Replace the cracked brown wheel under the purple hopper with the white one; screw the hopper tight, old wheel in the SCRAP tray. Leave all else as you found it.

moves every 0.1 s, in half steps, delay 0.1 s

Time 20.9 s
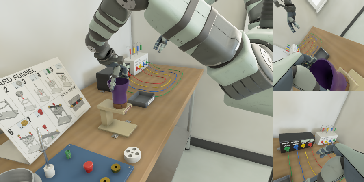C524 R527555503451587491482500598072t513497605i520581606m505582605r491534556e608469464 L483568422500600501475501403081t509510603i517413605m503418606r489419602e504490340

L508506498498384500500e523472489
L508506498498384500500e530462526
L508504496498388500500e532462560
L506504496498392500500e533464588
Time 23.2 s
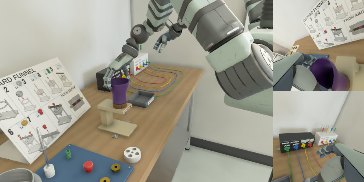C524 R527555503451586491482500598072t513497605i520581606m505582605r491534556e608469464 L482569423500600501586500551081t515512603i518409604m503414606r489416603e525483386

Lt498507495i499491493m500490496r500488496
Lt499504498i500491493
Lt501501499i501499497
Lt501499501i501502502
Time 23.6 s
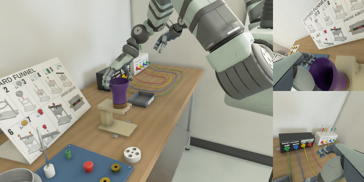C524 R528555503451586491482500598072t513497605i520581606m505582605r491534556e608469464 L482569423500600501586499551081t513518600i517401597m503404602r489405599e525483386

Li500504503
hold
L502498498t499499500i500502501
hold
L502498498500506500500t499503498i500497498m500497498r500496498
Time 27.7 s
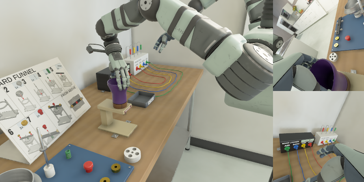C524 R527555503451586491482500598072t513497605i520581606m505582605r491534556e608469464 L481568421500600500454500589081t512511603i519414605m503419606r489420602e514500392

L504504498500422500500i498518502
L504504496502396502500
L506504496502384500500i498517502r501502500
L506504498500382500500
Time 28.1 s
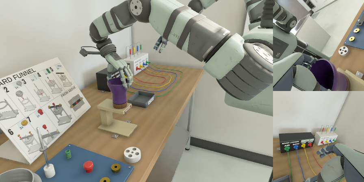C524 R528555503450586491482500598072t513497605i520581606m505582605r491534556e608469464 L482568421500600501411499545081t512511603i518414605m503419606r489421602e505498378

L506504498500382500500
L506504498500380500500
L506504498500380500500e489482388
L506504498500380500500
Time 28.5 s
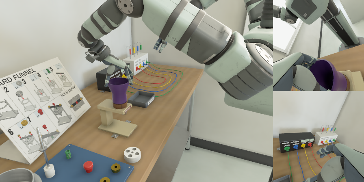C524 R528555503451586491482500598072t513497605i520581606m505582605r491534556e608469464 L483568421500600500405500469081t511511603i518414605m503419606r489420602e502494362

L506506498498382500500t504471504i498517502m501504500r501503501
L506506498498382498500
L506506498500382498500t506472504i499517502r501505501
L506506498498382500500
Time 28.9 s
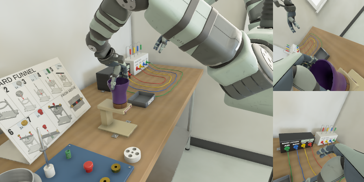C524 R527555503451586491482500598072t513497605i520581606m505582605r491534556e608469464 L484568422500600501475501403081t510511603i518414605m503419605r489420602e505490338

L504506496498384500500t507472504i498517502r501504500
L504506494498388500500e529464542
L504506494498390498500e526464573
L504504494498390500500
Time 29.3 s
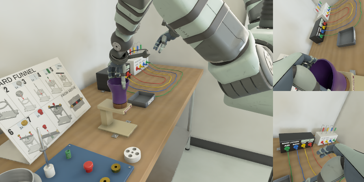C524 R527555503451587491482500598072t513497605i520581606m505582605r491534556e608469464 L483568424500600501558501418081t513509603i518413605m503418605r489420602e511481345

L504504494498388500500
L504502494498384500500e548490633
L502502494498382500500t500473503i498519503m501506500r501505501
L502502494500384500500
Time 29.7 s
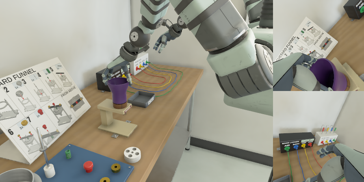C524 R527555503451587491482500598072t513497605i520581606m505582605r491534556e608469464 L482568424500600501598500479081t516509604i518412605m503418605r489420602e519477365

L502500496500406502500t497473503i498518503
L504500496500436500500
L504500496500464500500t497473503i498518503r501503500
hold
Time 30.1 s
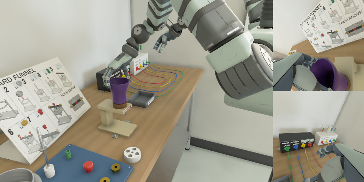C524 R527555503451587491482500598072t513497605i520581606m505582605r491534556e608469464 L481568423500600501587499549081t515510603i518413605m503418605r489421602e525483386

L506500498
hold
Lt498477503i499515503m500505500r501503500
Lt499491502i499506502m500502500r500501500
Lt500501500i500499500m500499500r500499500
hold
Li500499500m500499500r500499500
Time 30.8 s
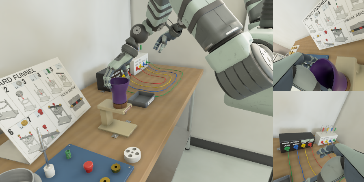C524 R527555503451586491482500598072t513497605i520581606m505582605r491534556e608469464 L481568423500600500586500551081t514511603i518412605m503418605r489420602e525483386

Lt500499500r500499500
Lt500501499i499499499m500498500r500498500
Lt499505498i499495497m500493499r500493500
Lt499507496i499490493m500487496r500486497
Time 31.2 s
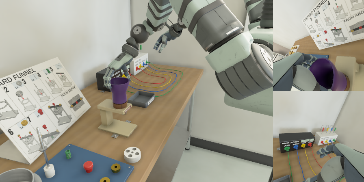C524 R527555503451586491482500598072t513497605i520581606m505582605r491534556e608469464 L482568423500600500586500551081t515513602i518409603m503413605r489416602e525483386

Lt499504497i500492495m500490496
Lt499501499i500497499m500495498
Lt500499500i500501501r501498499
Li500503502
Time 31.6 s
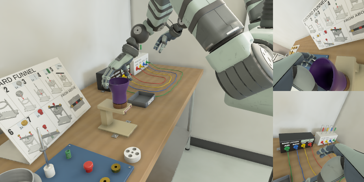C524 R527555503451586491482500598072t513497605i520581606m505582605r491534556e608469464 L482568423500600500586500551081t513517600i518402599m503404602r489404599e525483386

hold
hold
Lt499500500
Lt499502499i500499499m500499499r500498498
L502498498500516500500t499505497i500495497m500495496r500495496
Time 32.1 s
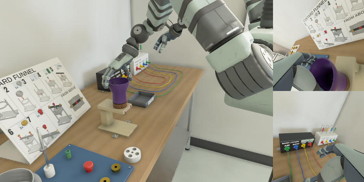C524 R527555503451586491482500598072t513497605i520581606m505582605r491534556e608469464 L482568423500600500586500551081t513517600i518404601m503404602r490404599e525483386

L504494498500536500500t498506497i500494496r500494496
L504494496500568500500m500496497
L506496496500598500500t500502499
L510498495502612498500
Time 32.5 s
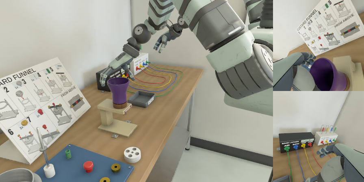C524 R528555503451586491482500598072t513497605i520581606m505582605r491534556e608469464 L482568423500600500599500514081t512522597i518399597m503399598r490398595e523477373

L510500497502616498500t501500499
L508500496500614500500
L506500496500610500500
L506502496500608498500
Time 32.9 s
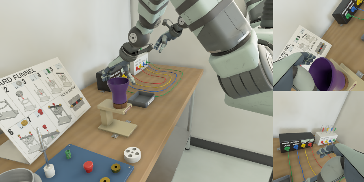C524 R527555503451586491482500598072t513497605i520581606m505582605r491534556e608469464 L484567423500600500575500434081t513522596i518398596m503398598r490398595e513480346

L504500496502612500500
L504500494502616500500
L502498494500616500500
L500498494500618502500
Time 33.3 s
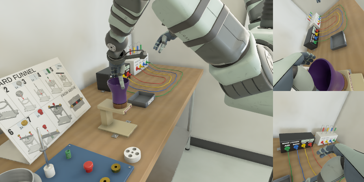C524 R527554503451586491482500598072t513497605i520581606m505582605r491534556e608469464 L484567421501600500498500400081t513522596i518398596m503398598r490398595e505489338

L500500496502616500500
L500500496500616500500
L500498494500616500500r500501500
L500496496500616500500t500497503i500504503m500503503r500504503
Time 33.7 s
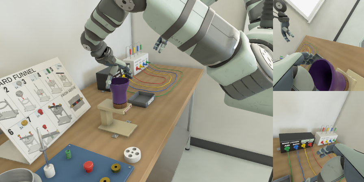C524 R527555503451587491482500598072t513497605i520581606m505582605r491534556e608469464 L483567421499600501421500438081t513522596i518398596m503398598r490398595e502493355

L498498498500616500500t500495503i500505503m500505503r500505503
L498498498500616500500i500505503m500505503r500505503
L498498500500614500500t500497502i500505503m500505503r500504503
L498500500500616500500
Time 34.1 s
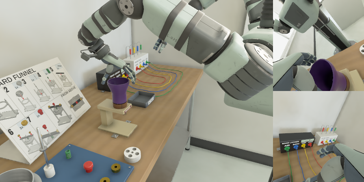C524 R527555503451587491482500598072t513497605i520581606m505582605r491534556e608469464 L482567421500600501403500523081t513518599i518403600m503403601r490403598e505498378

L498502500500614502500t500499501e547512587
L500502502500596502500t500498501
L502500502500568500500t500499500i500502501m500502501r500503501
L502502498500538500500t500491502i500507503m500506502r500506502
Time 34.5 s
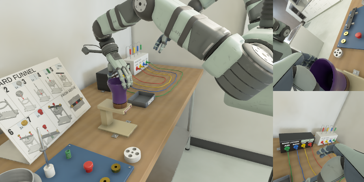C524 R528555503451586491482500598072t513497605i520581606m505582605r491534556e608469464 L482568422500600501447500585081t512516601i518406602m503406603r490405600e515499393

L500502496500514500500t500496502i500503502m500503502r500505502
Lt500495503i500504502m500505501r500506501
Lt500494503i500506502m500507501r500506501
Lt500496501i500509501m500510500r500506500
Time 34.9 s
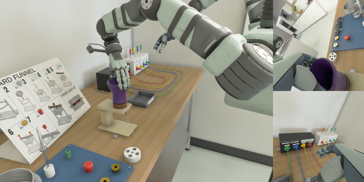C524 R527555503451586491482500598072t513497605i520581606m505582605r491534556e608469464 L481569422500600500457500590081t512511603i518411604m503412605r490412602e516499394

Lt501501499i500498499m500505500r500505500
Lt500496501i500503501m500500501r500505500
Lt500485504i500508503m500502501
Lt500475504i499516503m500506500
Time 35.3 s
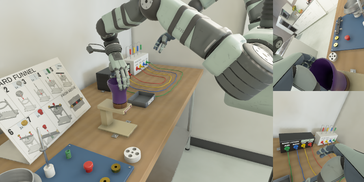C524 R527555503451586491482500598072t513497605i520581606m505582605r491534556e608469464 L481569421500600500457500590081t513510603i518414605m503416606r490418602e516499394

Lt500472504i499517503m500507500r500504500
L504502498500488500500
L504502496500468500500i499515502r500505501
L504502496500438500500
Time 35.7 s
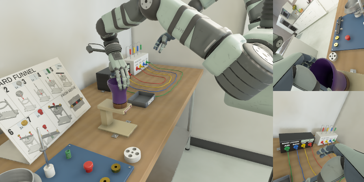C524 R527555503451586491482500598072t513497605i520581606m505582605r491534556e608469464 L481568422500600501451499587080t513509604i518415605m503417606r490419602e514499392

L506502494500406500500t499473503
L508500494500388498500
L508500494500384498500
L508500494500382498500
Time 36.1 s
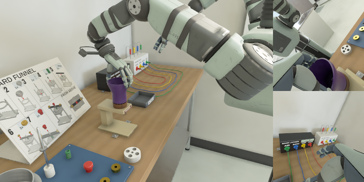C524 R527555503451586491482500598072t513497605i520581606m505582605r491534556e608469464 L482568421499600501406499534079t512509604i518417605m503417606r489419602e504497376

L510500495500382498500
L510500497498382498500
L508500498498382498500
L508500500500382500500
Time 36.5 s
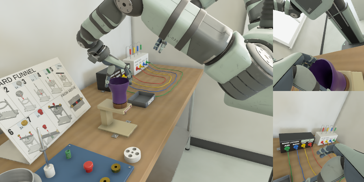C524 R527555503451586491482500598072t513497605i520581606m505582605r491534556e608469464 L483568421500600500414500448079t510508604i518417605m503417606r489418602e502492353

L508500502500382500500t503474503m501508500r501504500e510488407
L506498502500382498500
L506498502500384500500
L504498502500382500500t504475503r501506501
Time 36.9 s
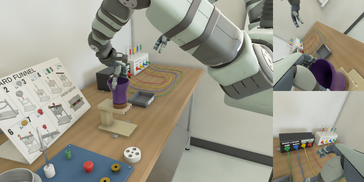C524 R527555503451587491482500598072t513497605i520581606m505582605r491534556e608469464 L483568422500600500487500401078t510507604i518416605m503416606r489417602e506488338

L504498500500382500500
L502498500500384500500e532460560
L500496498500386502500
L498494498498386502500e545466617
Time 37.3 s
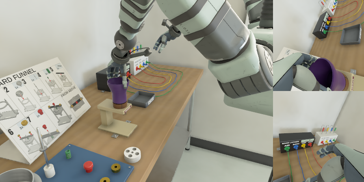C524 R527555503451587491482500598072t513497605i520581606m505582605r491534556e608469464 L483568423501600500560500420078t512506604i518415605m503416606r490417602e511482344

L496494498498384502500
L496492496500382502500t499477502m500510500
L494492496500382504500
L494490496500400504500t496476502i498516502m500509500r500505500
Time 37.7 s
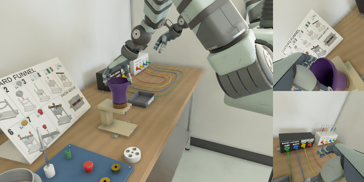C524 R527555503451586491482500598072t513497605i520581606m505582605r491534556e608469464 L482568423501600500600499506078t515507604i518415605m503417606r490418603e523479377

L498492496500428502500
L500498494500458500500
Li499513502m501507500
hold
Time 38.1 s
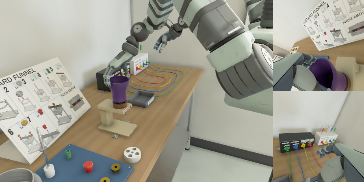C524 R528555503451586491482500598072t513497605i520581606m505582605r491534556e608469464 L481567423500600500587499550078t513508604i518417605m503417606r490418602e526482385

hold
hold
hold
L498498498
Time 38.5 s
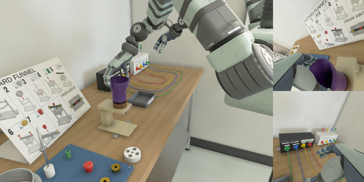C524 R528555503451586491482500598072t513497605i520581606m505582605r491534556e608469464 L481567423500600500586499551078t513508604i518417605m503417606r490418602e526482386

L498498496
hold
L500498496t498475503r501505501
hold
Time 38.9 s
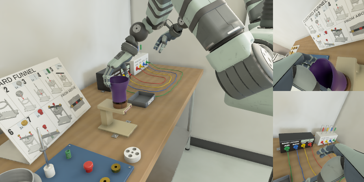C524 R528555503451586491482500598072t513497605i520581606m505582605r491534556e608469464 L481567423501600500586499551078t512508604i518417605m503417606r490418602e525482386

hold
R495498486500498500500 L500492496
R488498471500494498500 L500484496
R477498449502490498500 L497472490500500502500
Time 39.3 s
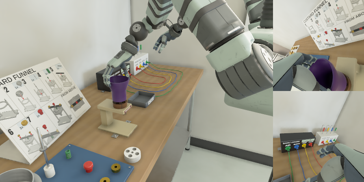C524 R526555500451587490480500598072t513497605i520581606m505582605r491534556e607469463 L481565423500600500586500551079t511508604i518417605m503417606r490418603e526482385

R466498430502486498500 L493464480500500504500
R457500414502482498500 L484458461500500508500
R452502407500480498500 L475458445503500510500
R450506403500478498500 L466462428503500512500
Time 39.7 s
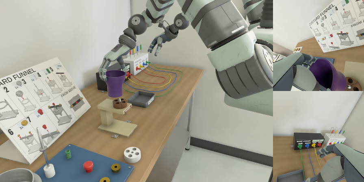C524 R517555483454588485468500595072t513497605i520581606m505582605r491534556e600468456 L477557416495600501586504551079t511508604i518417605m503417606r490418603e527477378

R452512405500480500500 L459468414503500516500
R454518407500480500500 L454474409503500518500
R454520409500480500500 L454478407503500520500
R454526409500478500500 L454482407503500522500
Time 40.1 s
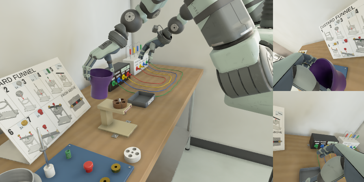C524 R508558464458588479455500589072t513497605i520581606m505582605r491534556e594469450 L467551399484599503585512551079t511508604i518417605m503417606r490418603e526473365

R456534410500478500500e447526487 L454482407503500522500
R457540414498480500500e444534499 L454482407501500522500t500475503i498512502r501504500
R457542418498480502500e442542504 L456484410501500522500
R459542418500480502500e444546503 L463486422503500518500
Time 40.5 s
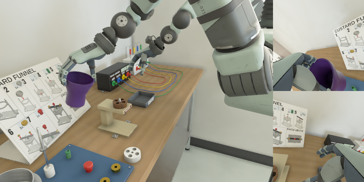C524 R496568442462588471439500580072t513497605i520581606m505582605r491534556e579477446 L455547375466594505582527551079t511508604i517416605m503417606r490418602e525472344

R463540426500482502500e448546503 L472488440503500514500
R472532442498484502500e456540509 L484492461501498510500
R481522459498488502500e469534512 L493494480500498506500
R493510482e483520509
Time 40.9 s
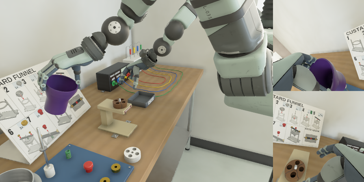C524 R490575429465588466431500572072t513497605i520581606m505582605r491534556e572484446 L449545366459591507579532552079t511508604i517416605m503417606r490418602e524473336

R502502496 L504496502498500502500
hold
hold
R502498500
